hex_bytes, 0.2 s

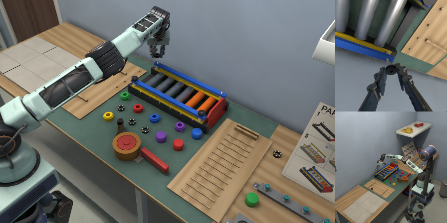R -33 773 1174, -4 89 46, -100 -1 -8, 27. Base. Camera 924, 2 70 71, 100 -2 0

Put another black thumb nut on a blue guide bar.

85E7B883B7F17FE7EEFFF800800800
